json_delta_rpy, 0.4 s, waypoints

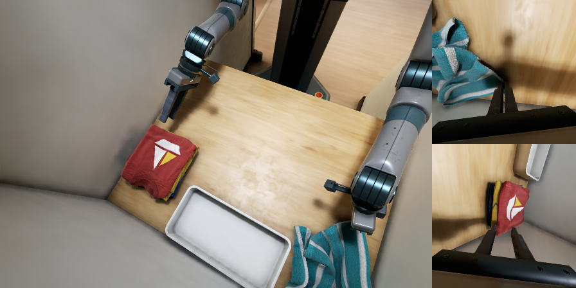R 544 -366 135, 70 -33 -63, 64 -10 76, 41. L 684 295 26, 21 29 -93, -98 5 -20, 5. Camera 789 -23 812, -27 -21 -94, -31 94 -12

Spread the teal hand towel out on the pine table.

{"right": {"position": {"x": -0.4, "y": -0.3, "z": -0.3}, "rotation": {"roll": -0.6, "pitch": 0.3, "yaw": -0.4}}, "left": {"position": {"x": -53.8, "y": -28.3, "z": 0.0}, "rotation": {"roll": -4.0, "pitch": -1.6, "yaw": 7.7}, "grip": 0.05}}
